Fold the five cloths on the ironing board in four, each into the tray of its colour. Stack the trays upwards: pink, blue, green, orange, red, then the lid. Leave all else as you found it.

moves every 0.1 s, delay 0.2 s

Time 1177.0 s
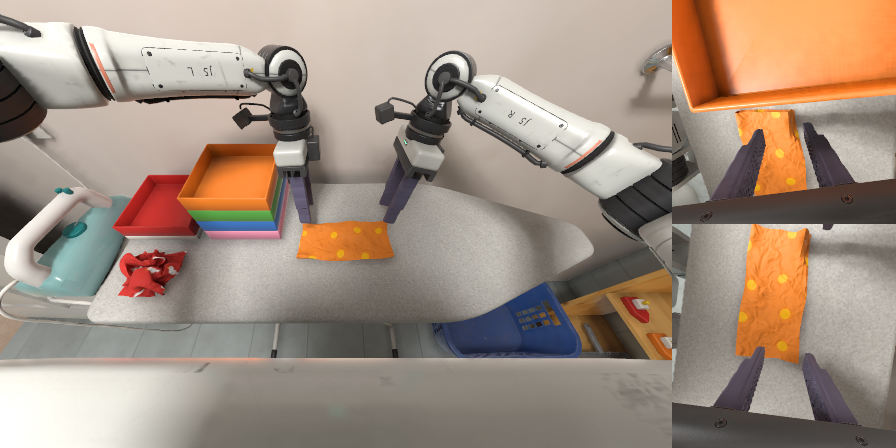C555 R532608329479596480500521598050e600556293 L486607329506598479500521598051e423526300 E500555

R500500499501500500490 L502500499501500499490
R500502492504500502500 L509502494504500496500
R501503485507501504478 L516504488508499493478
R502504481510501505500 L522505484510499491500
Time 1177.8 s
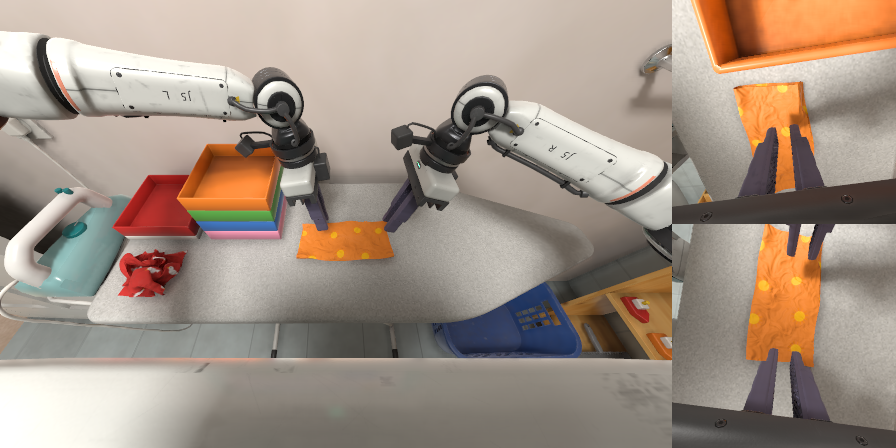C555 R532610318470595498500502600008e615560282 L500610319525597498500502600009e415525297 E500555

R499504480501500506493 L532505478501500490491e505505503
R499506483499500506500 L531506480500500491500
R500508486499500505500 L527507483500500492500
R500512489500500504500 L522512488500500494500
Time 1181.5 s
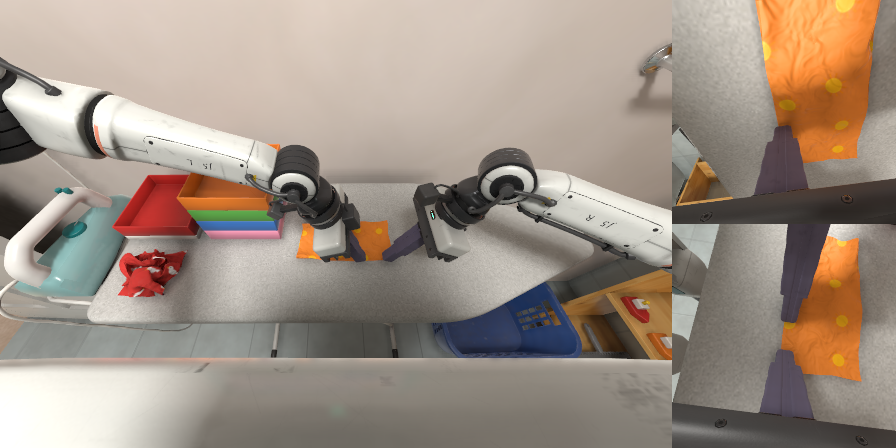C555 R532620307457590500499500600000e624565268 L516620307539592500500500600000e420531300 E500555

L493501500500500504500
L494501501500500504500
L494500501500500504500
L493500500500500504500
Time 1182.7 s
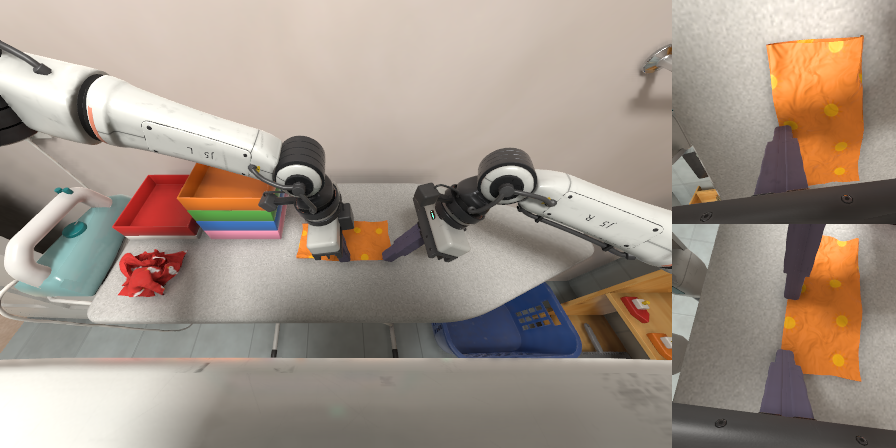C555 R532620307457590500499500600000e624565268 L507621307523597500500500600000e423526300 E500555

L493500500500500503500
L493500500500500503500
L494501500500500503500
L494501500500500504500
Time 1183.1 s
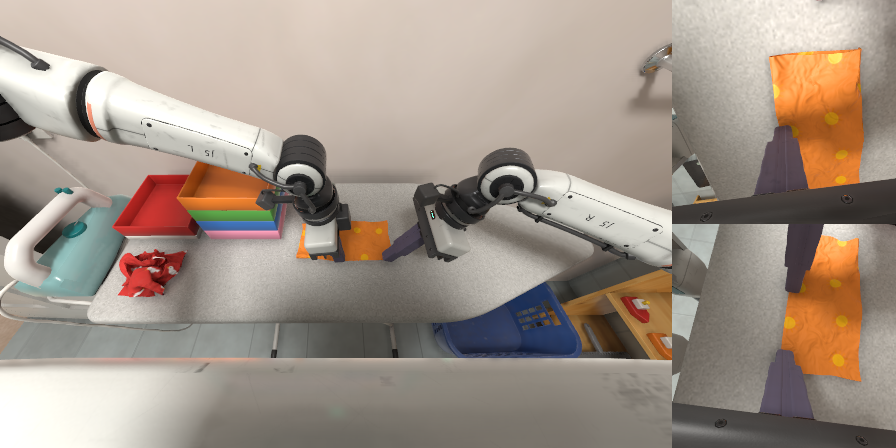C555 R532620307457590500499500600000e624565268 L504621307518598500500500600000e423525300 E500555

L493500501500500504500
L493500501499500503500e504496500
L493501500499500503500
L493501500500500503500
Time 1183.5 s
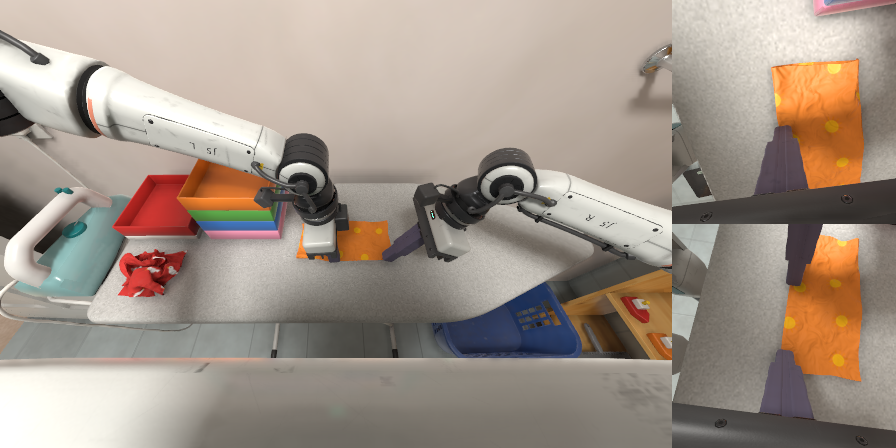C555 R532620307457590500499500600000e624565268 L501621307512599500500500600000e424524300 E500555

L493501500500500504500
L493500500500500504500
L494500501500500503500
L494501500500500502500
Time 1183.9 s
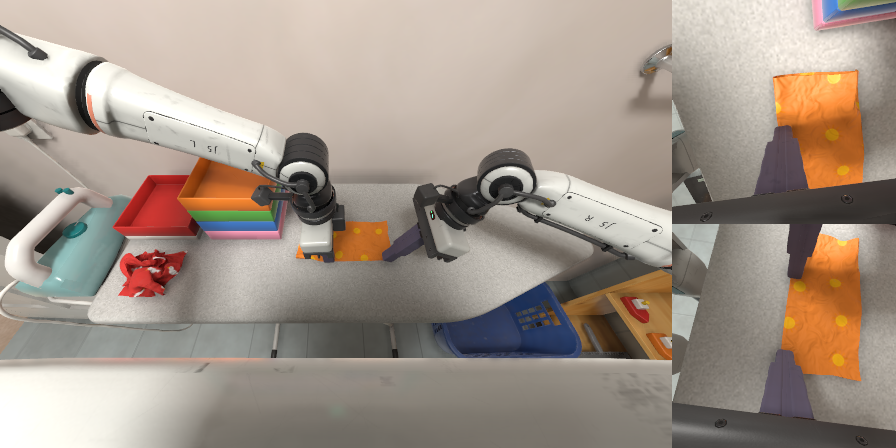C555 R532620307457590500499500600000e624565268 L498621306507600500500500600000e425523300 E500555

L494501500500500503500
L493500500500500503500
L493500501500500503500
L493500501
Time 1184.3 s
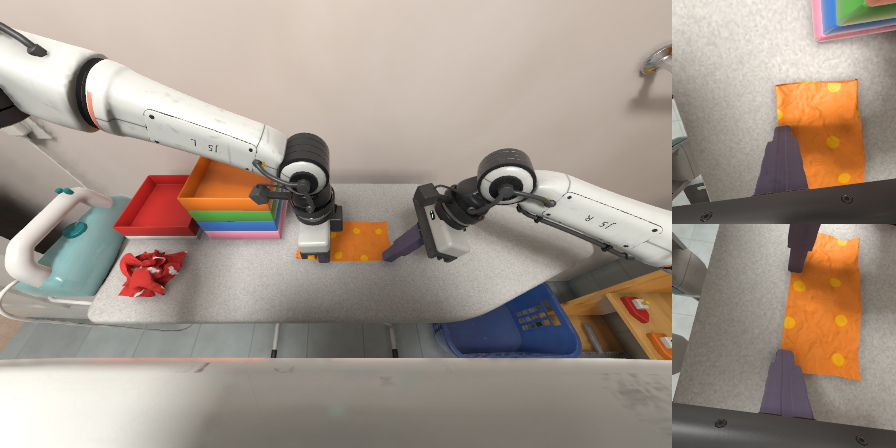C555 R532620307457590500499500600000e624565268 L495621306503600500500500600000e425522300 E500555

L494501500500500502500
L494501500500500503500
L494500500500500503500
L493500500500500502500
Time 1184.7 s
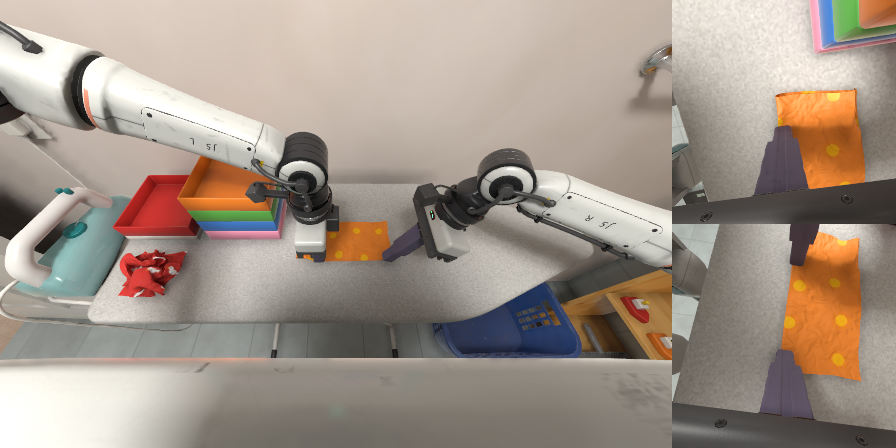C555 R532620307457590500499500600000e624565268 L493621306499600500500500600000e425522300 E500555

L493500500500500502500
L493500501500500502500
L494500500
L494500500500500501500
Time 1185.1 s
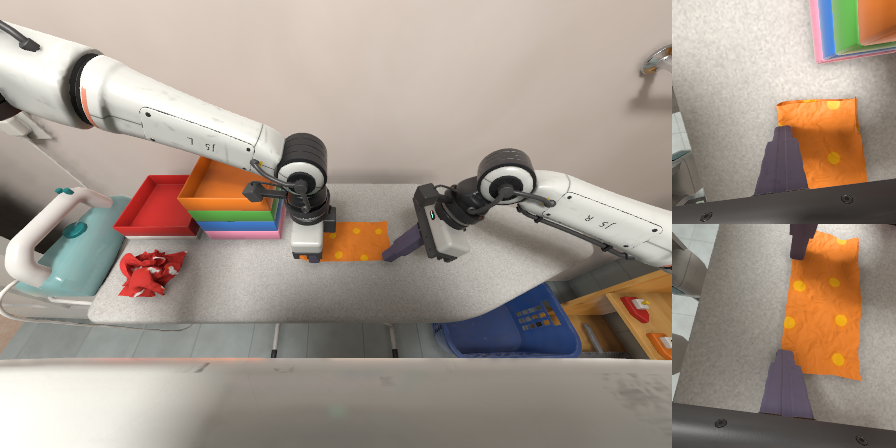C555 R532620307457590500499500600000e624565268 L490621306497600500500500600000e425521300 E500555

L494500500
L495500501500500501500
L494500501
L494500500500500501500
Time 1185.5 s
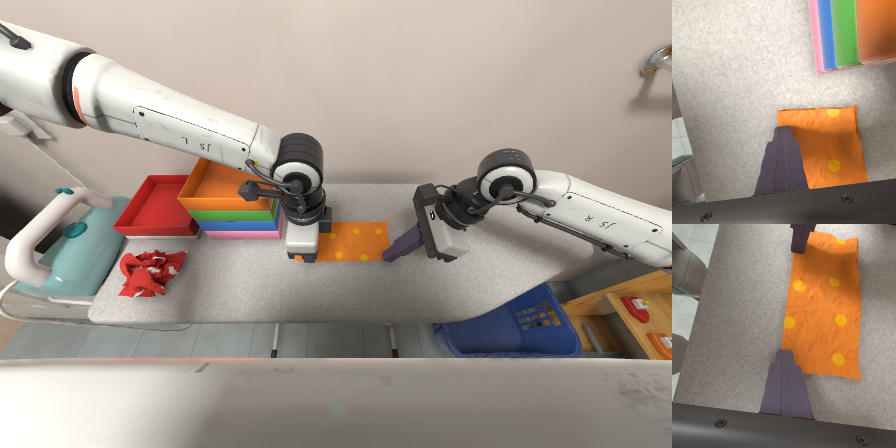C555 R532620307457590500499500600000e624565268 L487621306495600500500500600000e423521299 E500555

L494500500500500502500
L495501500
L497501500
hold
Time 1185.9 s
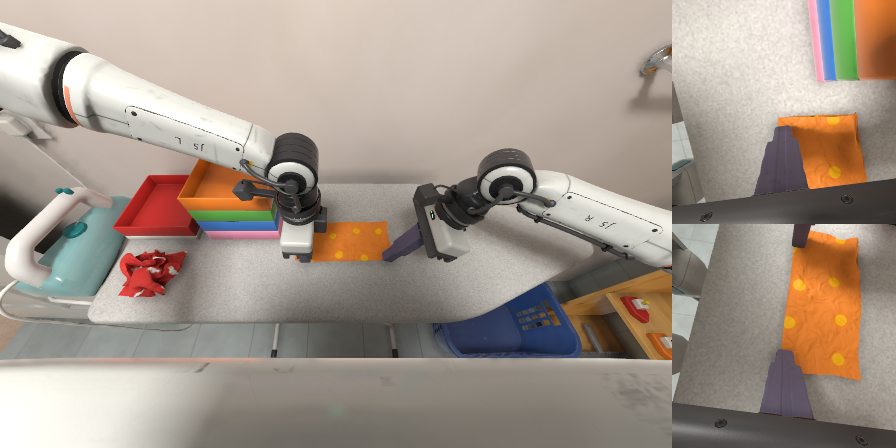C555 R532620307457590500499500600000e624565268 L485621306493600500500500600000e423520299 E500555

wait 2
L499501501
L499503500
L499504500
L499505500
hold
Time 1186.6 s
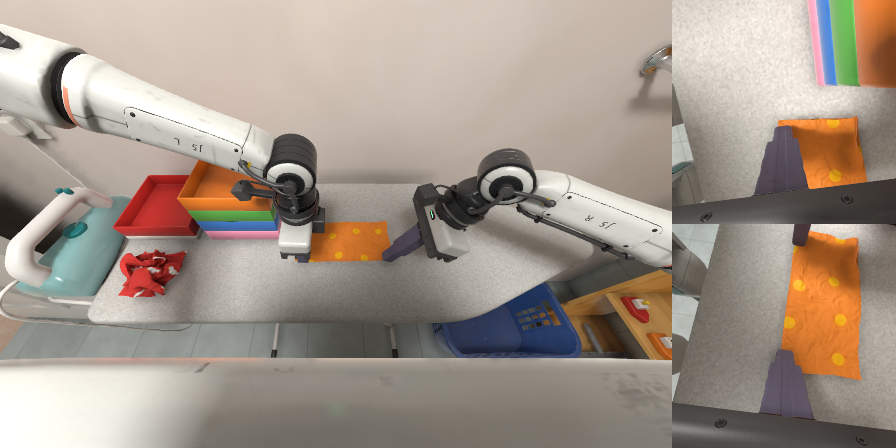C555 R532620307457590500499500600000e624565268 L484622307493600501500499600000e422520299 E500555

hold
R504489500 L502490500
R509476500500500500510 L505477500499502500510
R514474502500500501508 L510476502499507499508
R517480503500500502510 L512483503499512498510
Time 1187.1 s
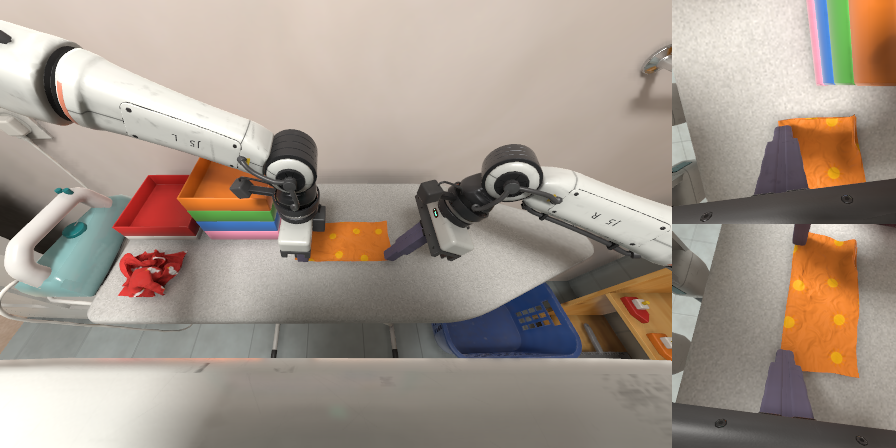C555 R534614307457590500499500600000e626563267 L486615306494600500502500600000e422518298 E500555

R520486507500500503500 L515489504499515498500
R522488509500500503515 L517491506499516498507
R523490511499500503500 L519493507499516498500
R523491512500500503505 L520495508499517497505
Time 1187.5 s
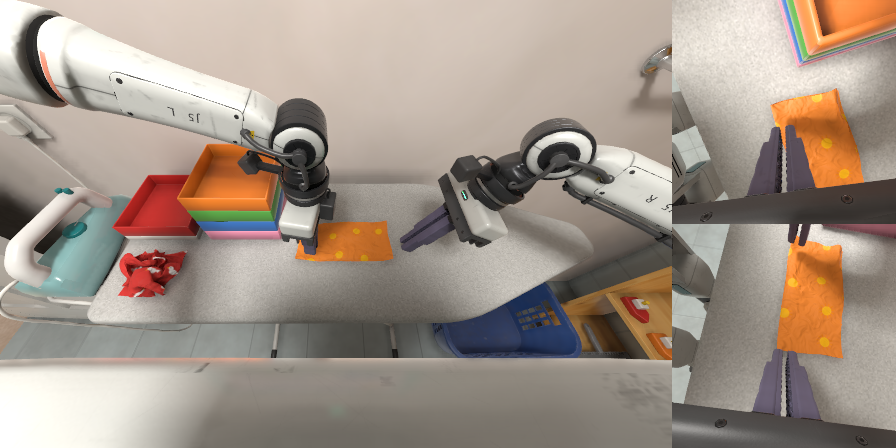C555 R543608310453588500500500600016e630558262 L493610309497600500525501597017e424517298 E500555

R521491512500500503500 L519498507499517498500
R519490511500500503505 L518499506500518498504
R517490510500500503500 L518500506500518499500
R514490510500500503504 L518500507500518499504
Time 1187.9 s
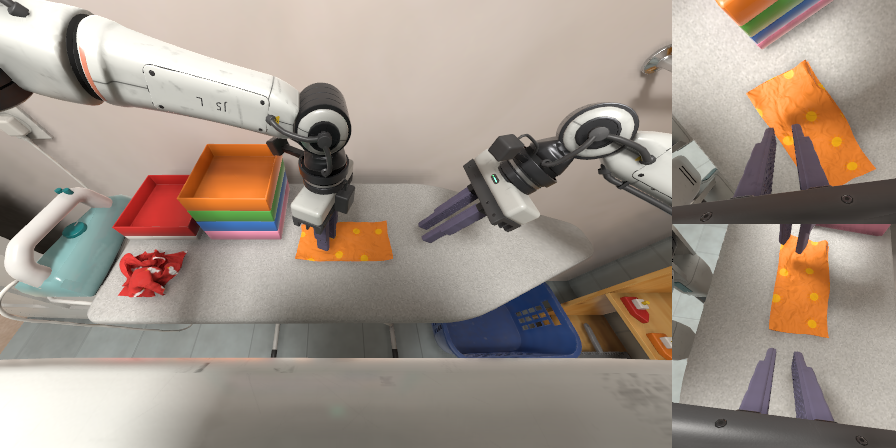C555 R552603315449586500500500600026e633555258 L501609312499600499550501587026e430520300 E500555

R513491510500500503500 L518500506500519499500
R513491510500500502504 L517501506500519500505
R512491510500500502500 L517500506501518500500
R510492510500500503504 L518500506501518500504
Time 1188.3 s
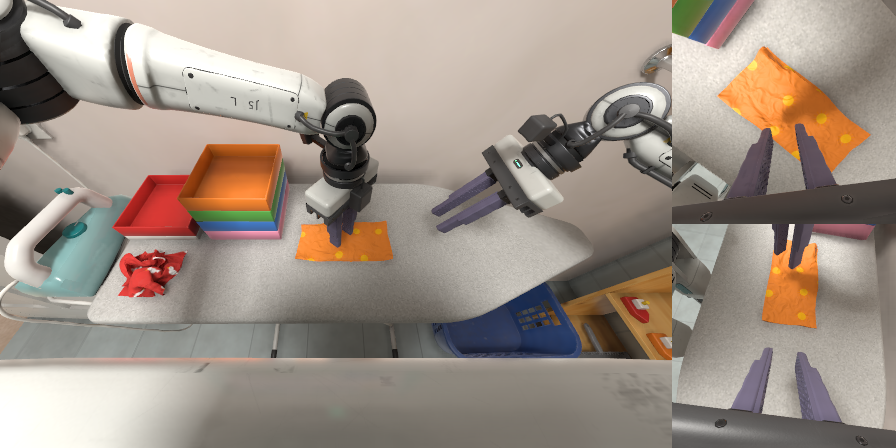C555 R557600319446584499499500600034e634554257 L508609314499600499570501572035e437523302 E500555

R509492509500500503500 L518501505500518500500e518504501
R510491509500500503500 L518501505500518500500e517503500
R509490509500500503500 L517500505500518500500e517504500
R508490508500500502504 L517502504500517500504e517505500
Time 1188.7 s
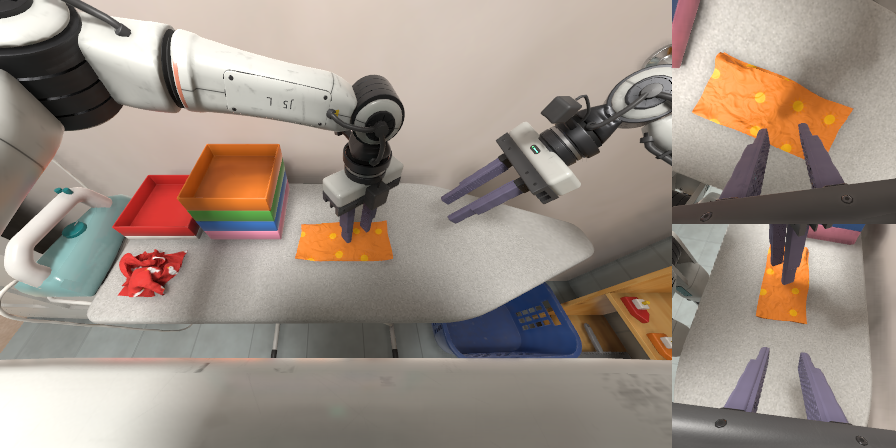C555 R562594324442581499499500600038e634553257 L516609317499600499588501547039e445524302 E500555

R508491507500500502500 L518505504500517500500
R508491507500500503500 L518508504500516501500
R507490507500501503500 L517511503500515501500
R506490506500500502500 L516512503500514501500
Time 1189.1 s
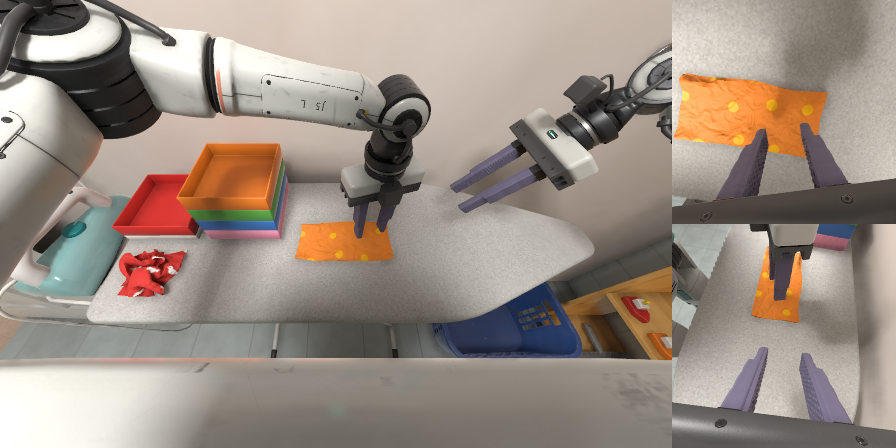C555 R566590327438579499499500600042e633553258 L524612318498600499597503524043e453527302 E500555

R505491505500500502500 L515512502500513501500
R504492505500500502500 L513510502500512501503
R503496503 L508506501500507501500
hold
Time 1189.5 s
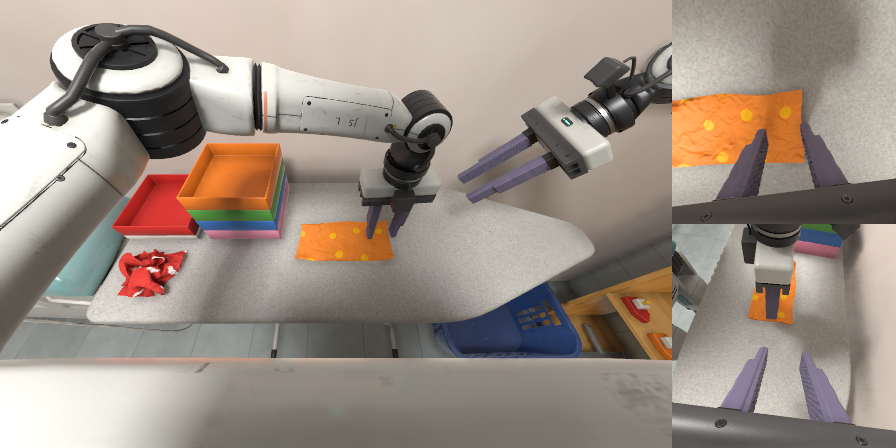C555 R568586329436577499499500600042e633553260 L530616319496600499600504505043e462532301 E500555

R499500500
hold
R500500500 L500500501
hold
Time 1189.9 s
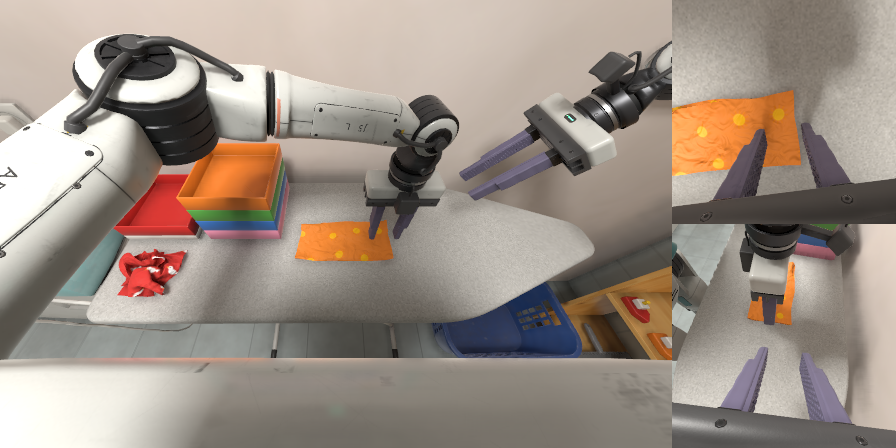C555 R568586329436577499499500600042e633553260 L530616319495600499600505504046e463532301 E500555

hold
hold
L500505499500501499500
L500509498
L500511499500501500500
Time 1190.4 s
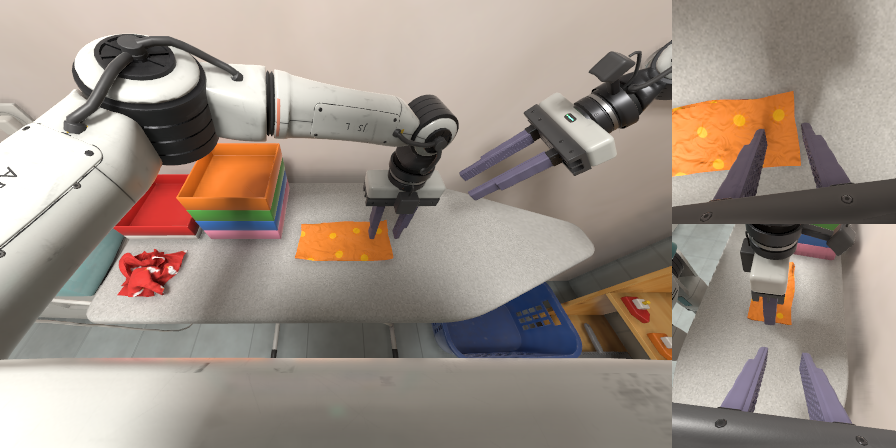C555 R568586329436577499499500600042e632553260 L530617319496600499600504504046e462533301 E500555

L501510499500501500500
L500506499
hold
L500500500
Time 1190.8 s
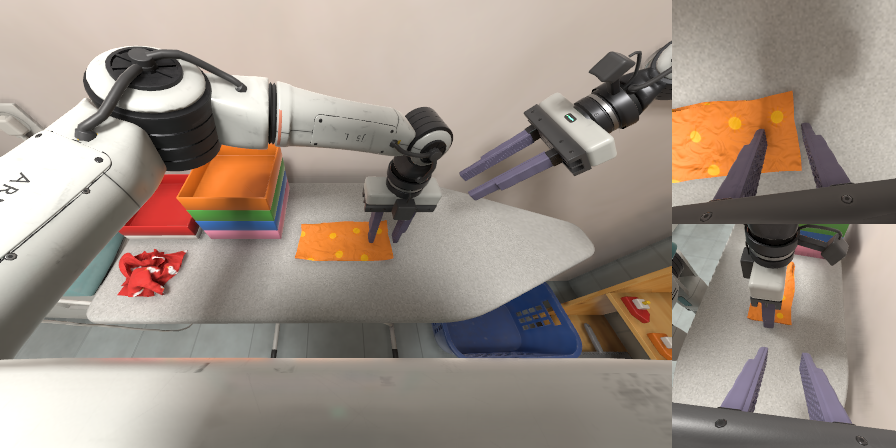C555 R568586329436577499499500600042e632553260 L530621319496600499600504503046e463535301 E500555

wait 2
L500502500
L500504500
L500506500
hold
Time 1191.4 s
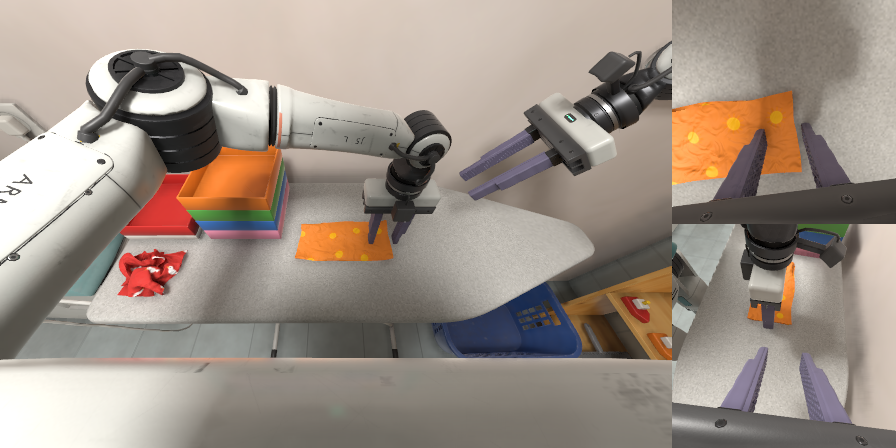C555 R568586329436577499499500600042e633553260 L531621319496600499600504503046e463535301 E500555

hold
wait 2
L499506500500500501494
L498505500
L496505500500500501488
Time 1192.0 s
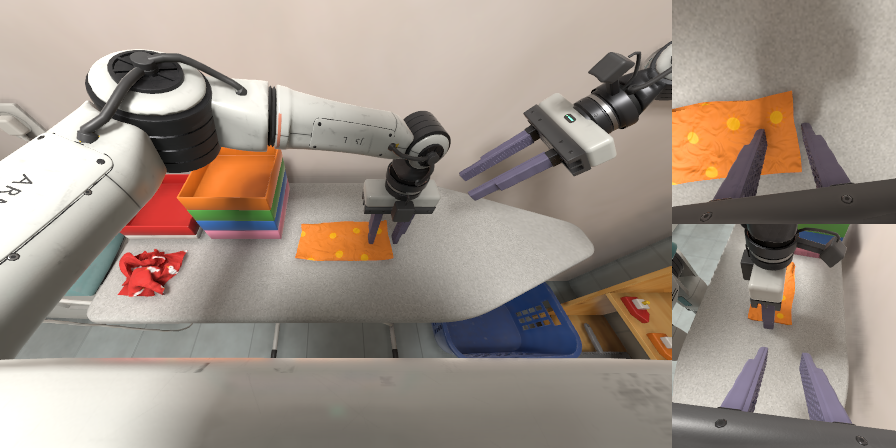C555 R568586329436577499499500600042e633553260 L531621319497600500600503503047e462535302 E500555

L495504500500500502500
L494504500500500502482
L496504499500501502500
L496504500500501502494
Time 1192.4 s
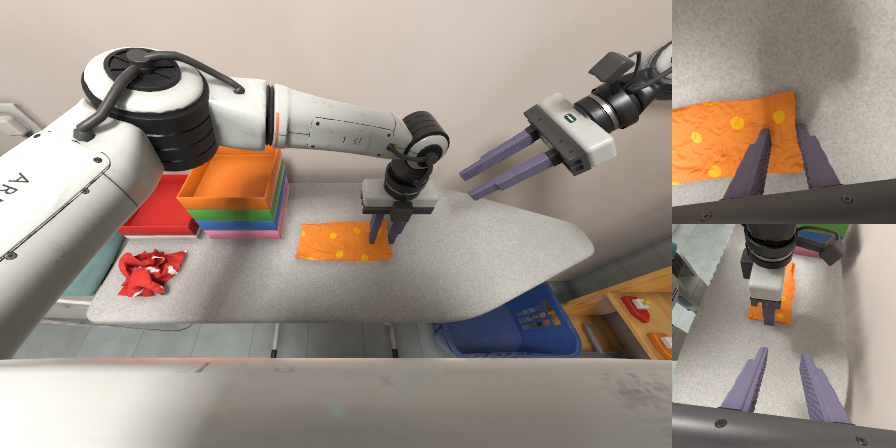C555 R568586329436577499499500600042e633553260 L529621319496600500600504503028e462535302 E500555

L495505500499500502500
L495505500499500501494
L494504500500500502500
L495505500500500502494
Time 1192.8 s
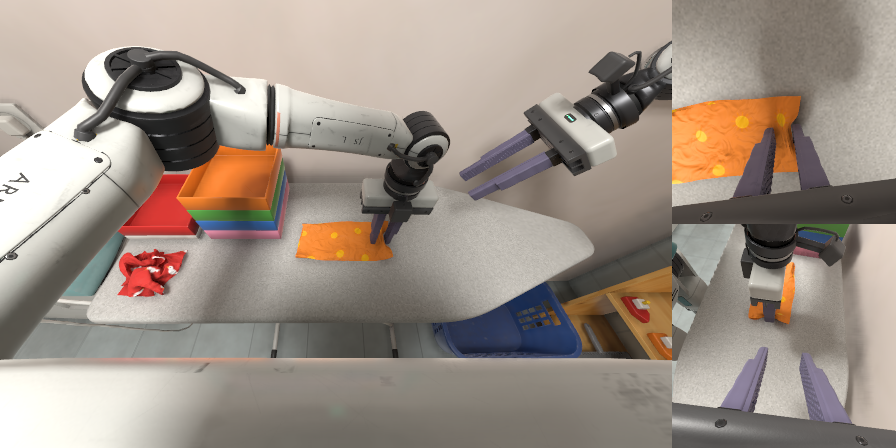C555 R568586329436577499499500600042e633553260 L528621319494600500600506502017e462535302 E500555

L495505500
L496505500
hold
hold
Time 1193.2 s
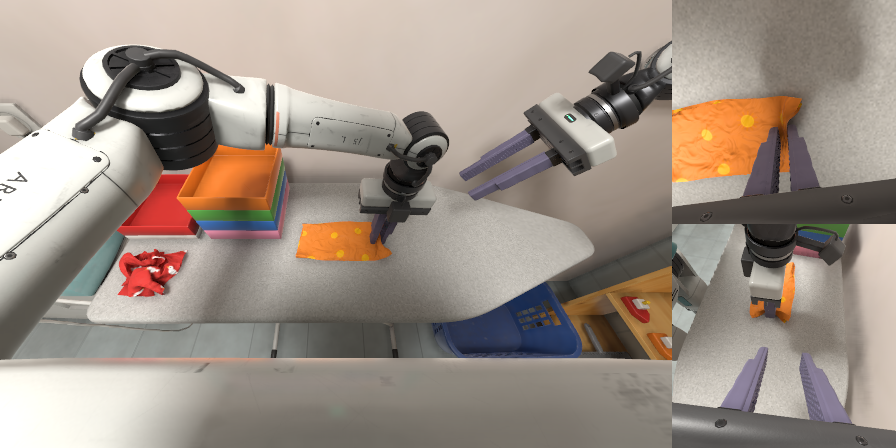C555 R568586329436577499499500600042e632553260 L527621319493600500600507502011e462534302 E500555

L498500500500500500497
L497500500500500501500
L498500500500500501497
hold
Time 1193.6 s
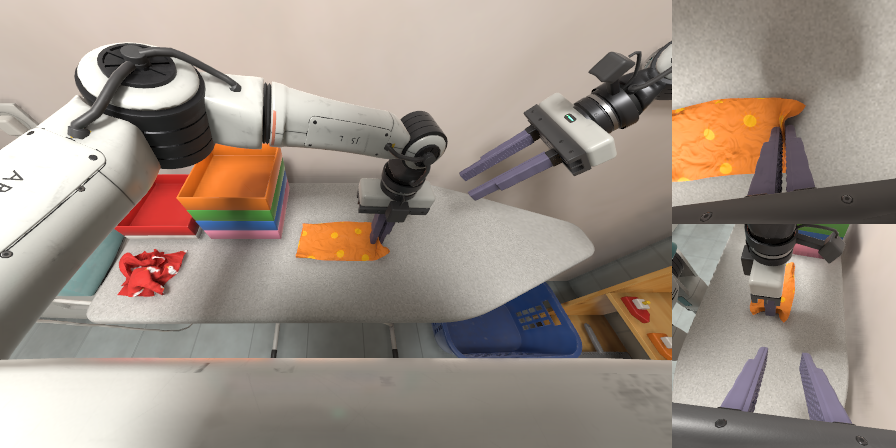C555 R568586329436577499499500600042e633553260 L526621319492600500600508503006e461534301 E500555

L499500500500500500503
L499500500500500500495
hold
hold
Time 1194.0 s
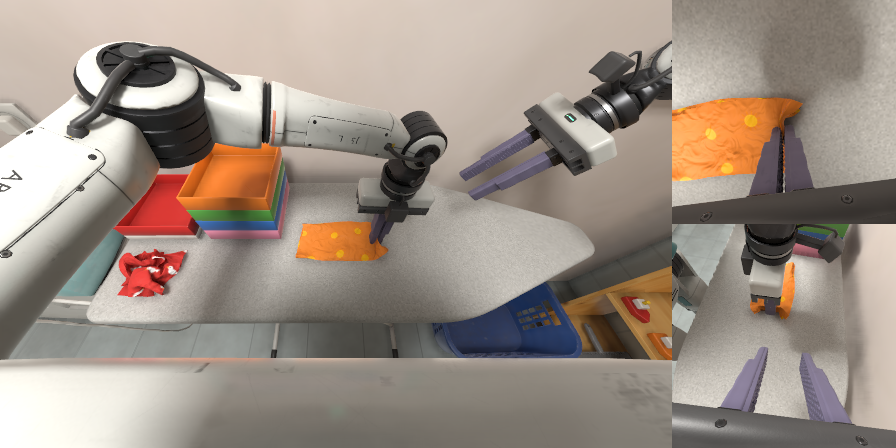C555 R568586329436577499499500600042e633553260 L526621319492600500600508502005e461534302 E500555

hold
hold
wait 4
L498495500500500498500
L496489500500500497500
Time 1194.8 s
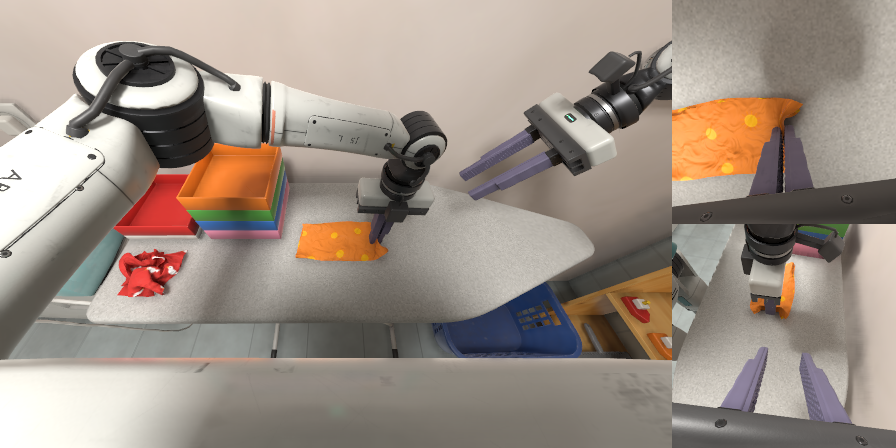C555 R568586329436577499499500600042e632553260 L526621319492600500600508502004e461534302 E500555

L495485501499500496500
L495485500499500496500
L494485500
L493485500500500498500
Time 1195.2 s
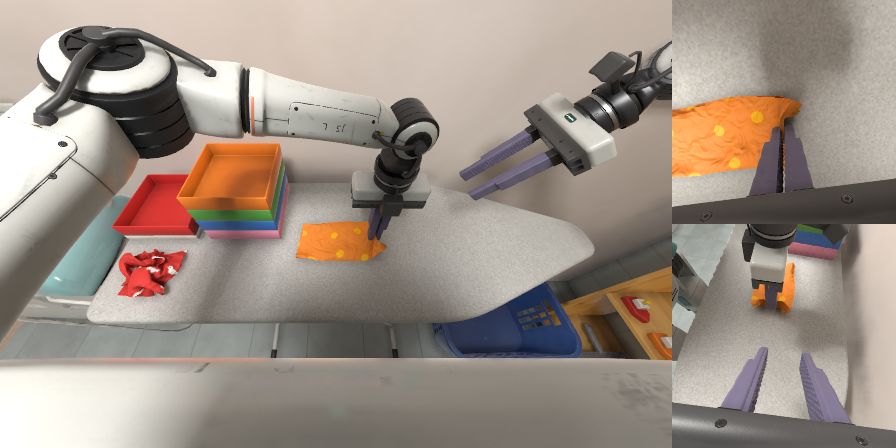C555 R568586329436577499499500600042e633553260 L524615319498600500600502502004e454531303 E500555

L493486501
L494489501500500499500
L497494501500500499500
hold
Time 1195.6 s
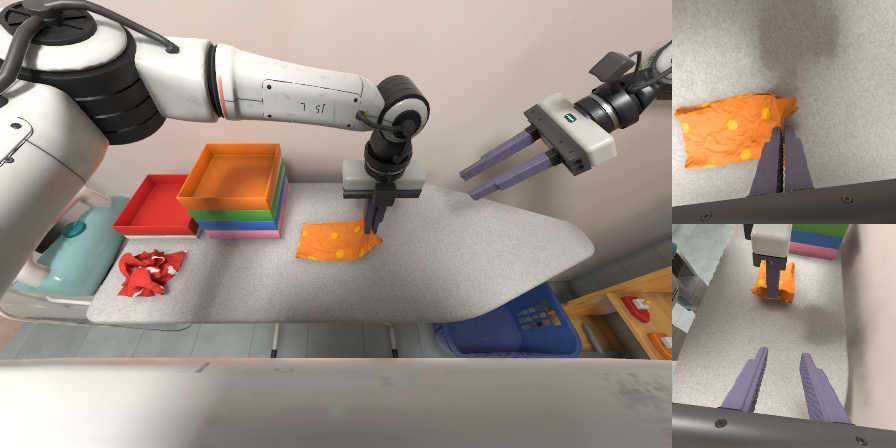C555 R568586329436577499499500600042e633553260 L521609319500600500600500502004e450527303 E500555

L500499500
hold
L499499500
R498499501500500501500 L494494501
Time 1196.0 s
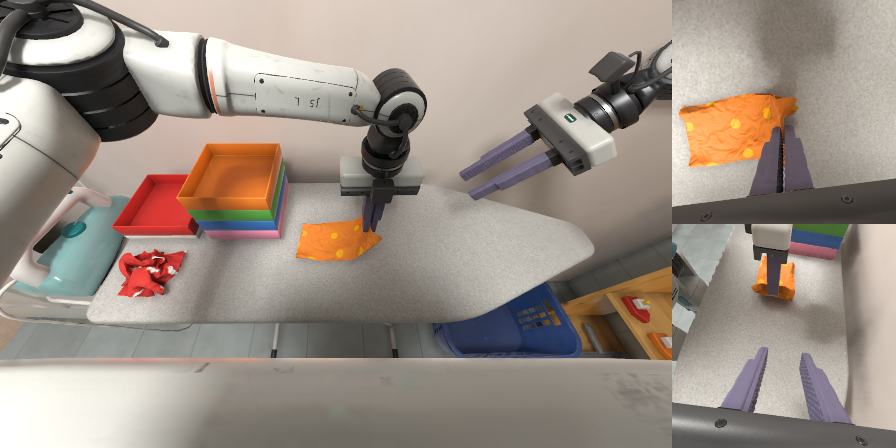C555 R568586329436577499499500600042e633553260 L521609319500600500600500502004e449527303 E500555

R496497502 L489488501500501499500
R494495502501500502500 L486485501
R493495502 L485484501500501499500
R492495502500500501500 L485482501500501499500
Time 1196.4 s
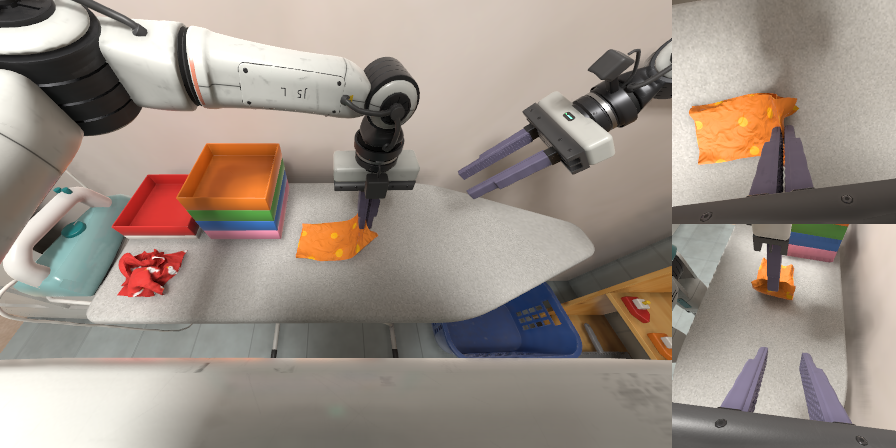C555 R566585330434576500499500600042e632553261 L516603319501600500600499501004e444524302 E500555

R490495503500500502500 L485481502499501499500
R489494504 L484481502499500499500
R489494504500501502500 L483480502500500499500
R487493504500501502500 L482479503500500499500
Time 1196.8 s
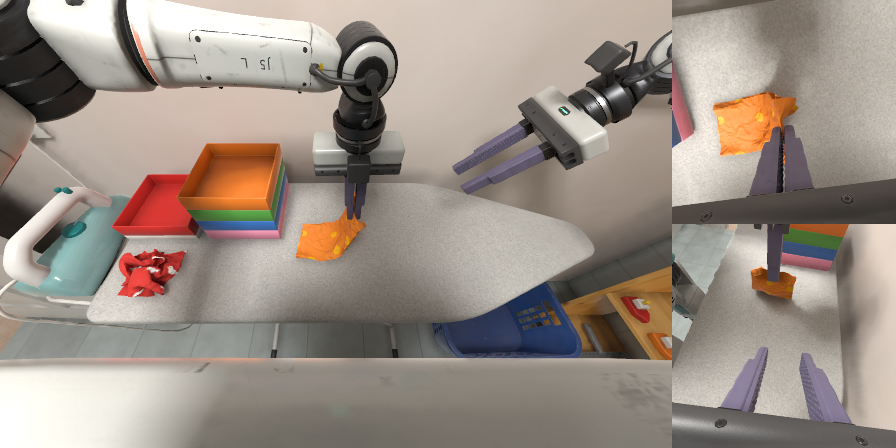C555 R562583331433574500499500600042e631553263 L510596320503600500600497500004e436521301 E500555

R484492505500500502500 L482478503
R483492506500500502500 L482478503500500499500
R482493506500500503500 L483478504
R482492505500500503500 L483477505e486489493
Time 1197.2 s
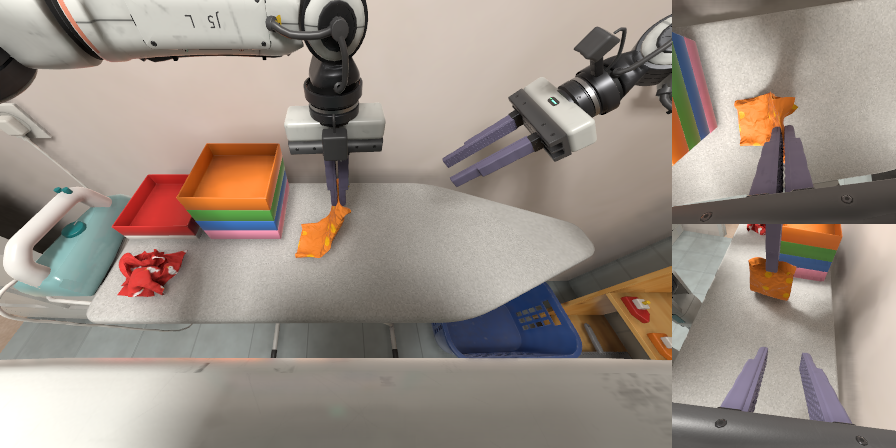C555 R555579333431572500500500600042e629554266 L501585322505600500600495500004e427517299 E500555

R482492505500500502500 L484477506e488489493
R483493505500500502500 L485477508500500499500e490491494
R482493505500500503500 L486476509e491492494
R483493505 L486476510
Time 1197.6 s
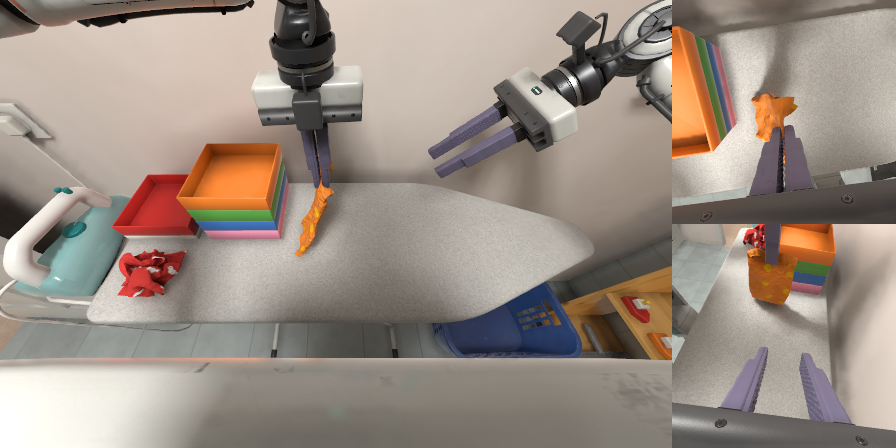C555 R548576335428570500500500600042e626554271 L495576324506600500600494500004e422513296 E500555

R483492505500500502500 L488477511
R483493505500500502500 L488478512500500499500
R483494504500500502500 L488480512
R483494503501500502500 L488482513
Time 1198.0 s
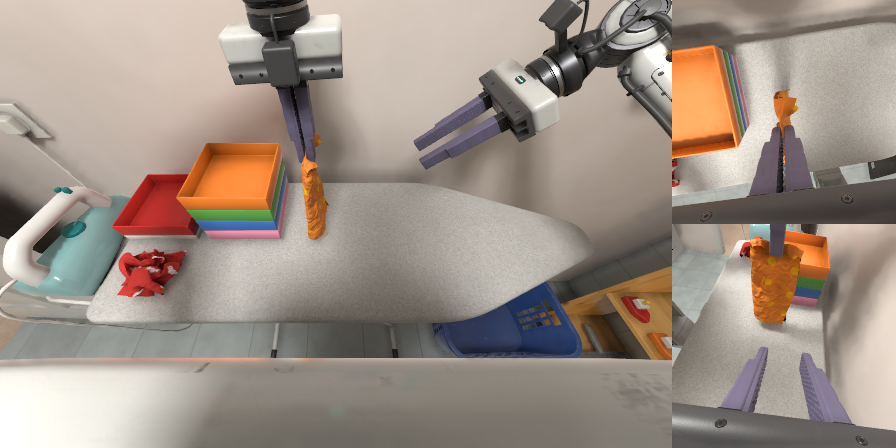C555 R539573338426567500500500600042e622554275 L489565329507600500600493500004e419510294 E500555

R484494503501500502500 L489484514500500499500
R485494503500500502500 L490485515
R485494503 L490486515
R486494503500500502500 L490488515
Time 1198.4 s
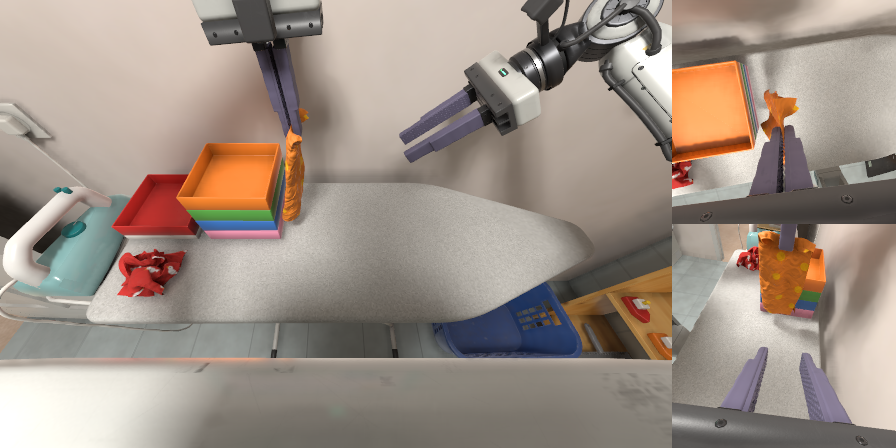C555 R533570339424565500500500600042e619555279 L484559335508600499600492500004e419508293 E500555

R488495503 L491490514500500499500
R493497502 L495494509
hold
hold
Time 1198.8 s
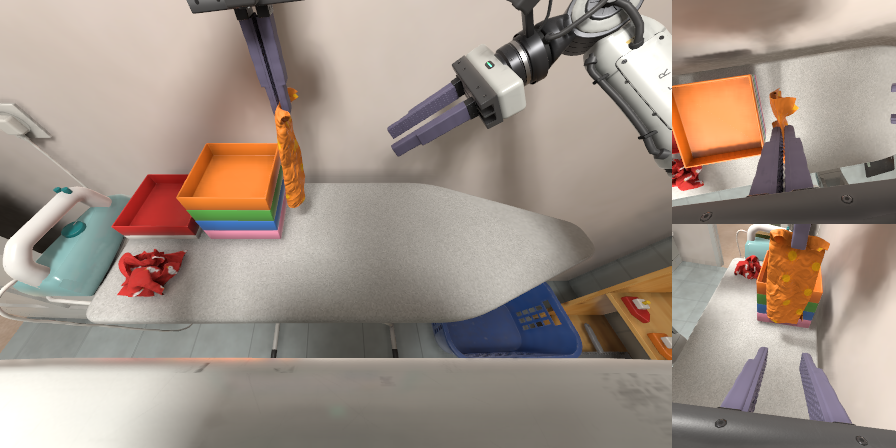C555 R528569340423564500500500600042e617554281 L481554340509600499600491500004e420508293 E500555

hold
hold
hold
hold
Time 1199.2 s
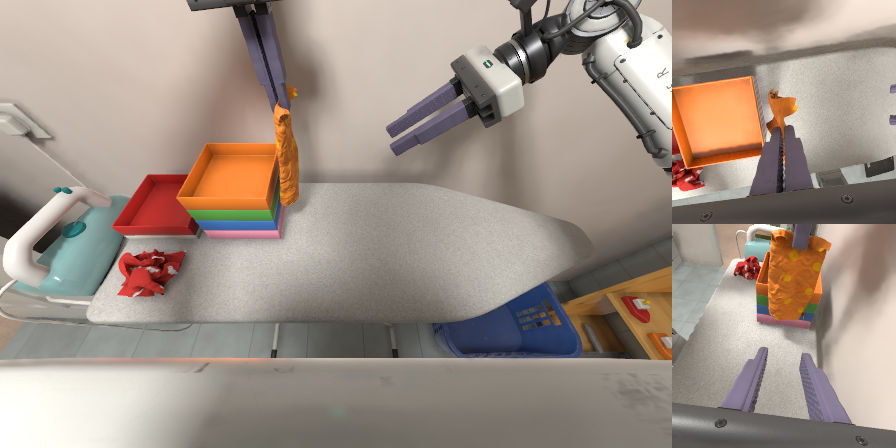C555 R528568340423564500500500600042e617554281 L481554340509600499600491500004e420508293 E500555

hold
hold
hold
hold
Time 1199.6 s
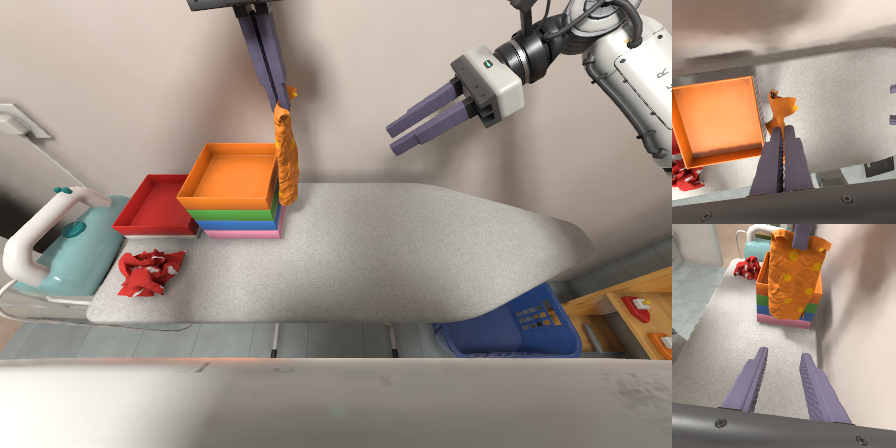C555 R528568340423564500500500600042e617554281 L481554340509600499600491500004e420508293 E500555

hold
hold
hold
hold
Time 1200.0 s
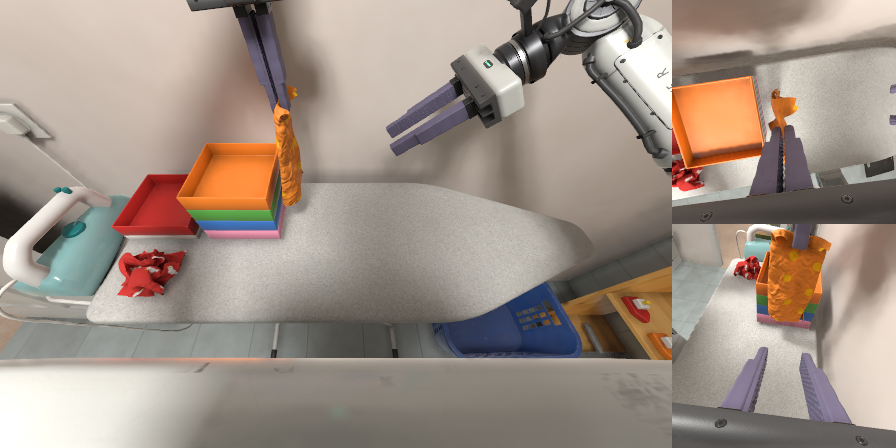C555 R528569340423564500500500600042e617554281 L481554340509600499600491500004e420508293 E500555

hold
hold
hold
R495500500 L494500500501500498500
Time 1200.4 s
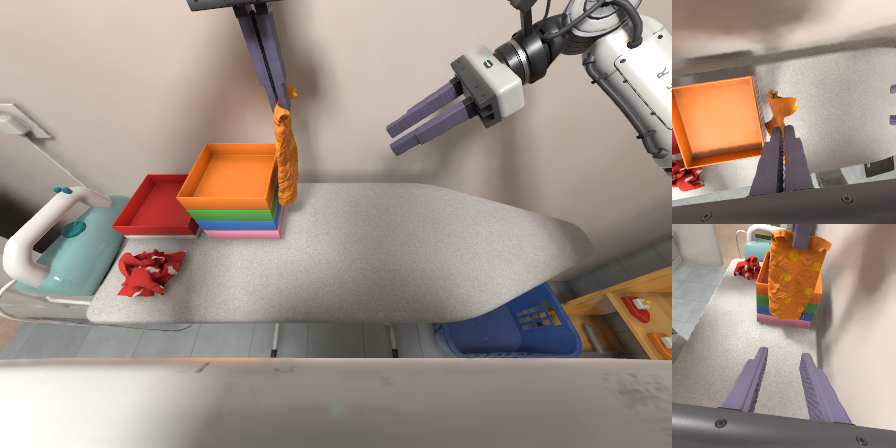C555 R528569340423564500500500600042e617554281 L481554340509600499600491500004e420508293 E500555

R490500500 L488501500501500497500
R487500499 L484502500500500496500
R487500499 L484502500500500496500
R487500500 L484502500500500496500
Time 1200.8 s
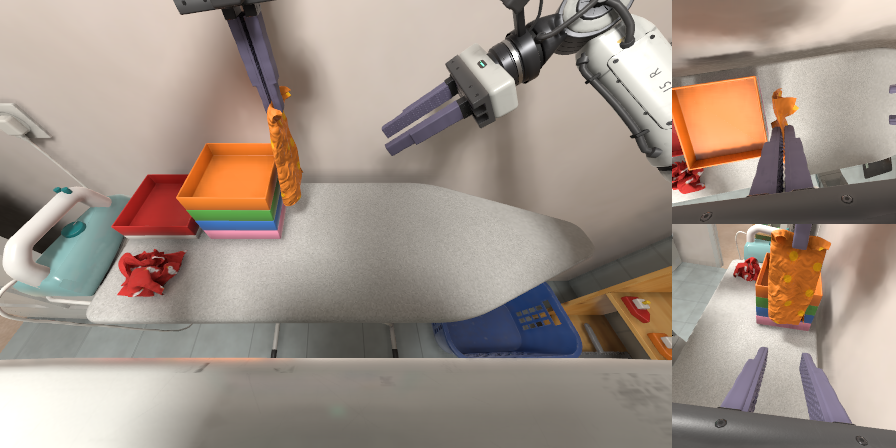C555 R524568340423564500500500600042e615555283 L476555340513599500599487501004e415509292 E500555

R486500500 L483502500500500495500e480504492
R485500500 L482503500500500495500
R484500500 L481503500500500495500
R484500500 L481504500500500495500
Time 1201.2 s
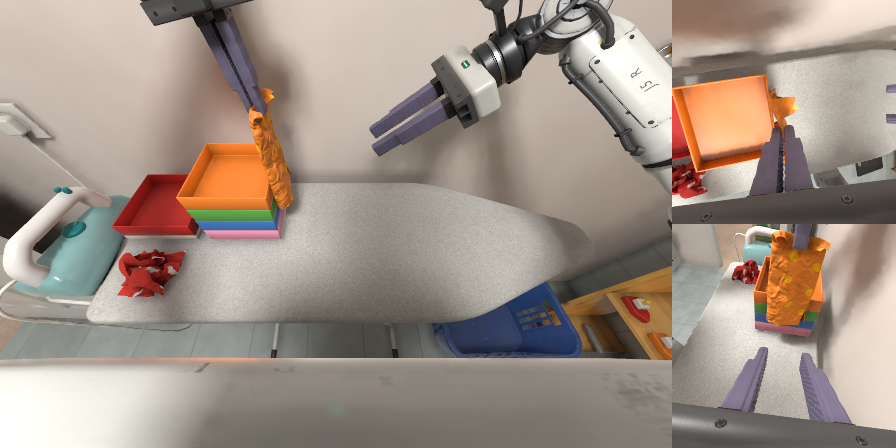C555 R518569340423564500500500600042e613555285 L469556340519598501598481500004e406512288 E500555

R484500500 L481505501500500495500
R483501500 L481506500500500494500
R483501500 L481506500500500494500
R483500500 L480506501500500494500
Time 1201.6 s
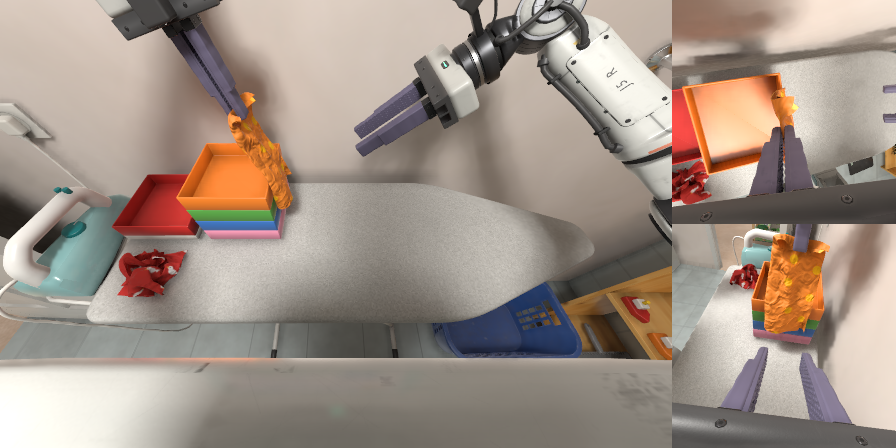C555 R511569340423564500500500600042e609555288 L461558340527596501596473500004e397516284 E500555

R483501500 L481507501500500495500
R483502500 L481508500500500495500
R483501500 L481507500500500495500
R483500500 L481506500500500495500
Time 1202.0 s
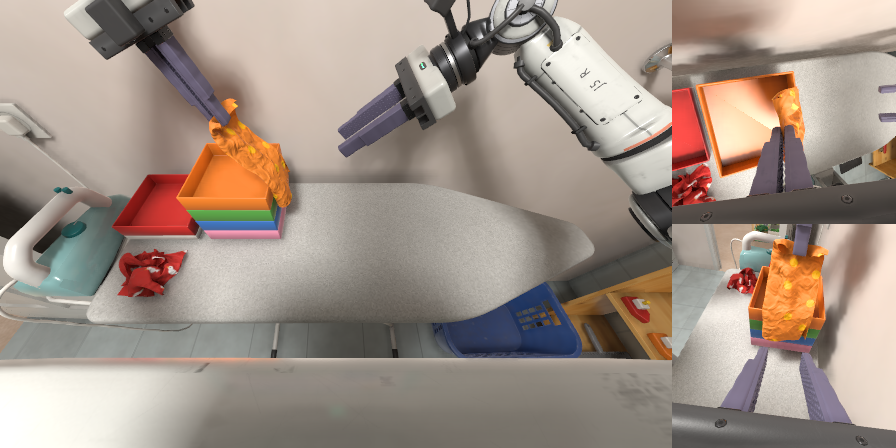C555 R503569339423564500500500600042e605555291 L451561340536593501593464500004e390521280 E500555

R484501500 L482507500500500496500
R484501500 L483507500500500496500
R484500500 L483507500499500497500
R484500500 L483507501500500497500
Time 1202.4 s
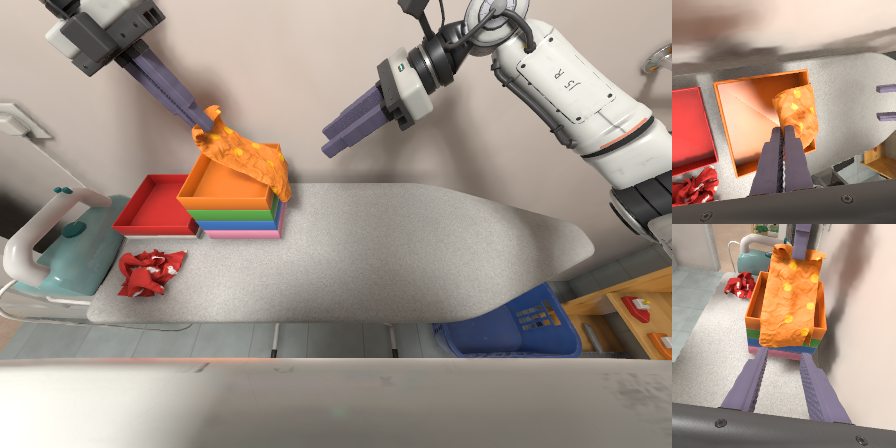C555 R496570340423564500500500600042e600555293 L444564340541591501591459500004e385525275 E500555

R486500500 L485507500500500497500e493503492
R487500500 L486506500500500497500
R488500500 L488505500500500497500
R492501500 L493504500
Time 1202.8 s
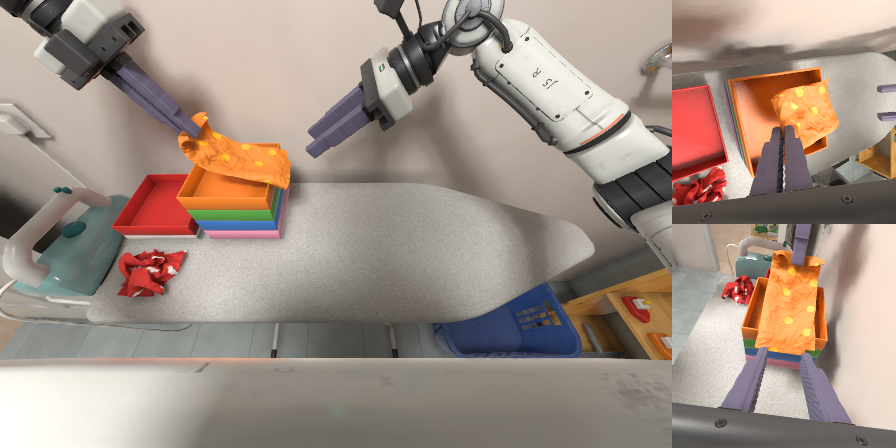C555 R490569339423564500500500600042e596554296 L437567340546589501589454500004e382527272 E500555

hold
L500499500
hold
hold
